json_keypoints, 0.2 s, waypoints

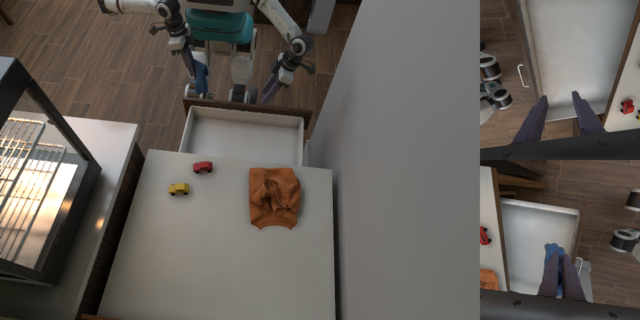R 483 -6 911, 13 25 -96, -99 0 -14, 8. L 520 288 863, 11 -39 -91, 99 11 8, 47. Base. Camera 1374 294 1829, -49 -6 -87, -14 99 1
{"right": {"points": [466.9, -35.4, 1025.8, 497.0, -5.6, 912.7, 469.1, -5.7, 908.7]}, "left": {"points": [506.8, 334.8, 972.1, 553.8, 291.4, 865.2, 487.1, 283.9, 860.0]}, "base": [0.0, 0.0, 0.000]}

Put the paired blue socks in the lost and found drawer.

{"right": {"points": [467.3, -35.5, 1025.6, 495.6, -5.7, 912.2, 471.1, -5.8, 908.8]}, "left": {"points": [530.0, 331.7, 983.4, 579.7, 286.9, 877.7, 510.0, 288.3, 867.8]}, "base": [-0.2, 0.0, 0.000]}
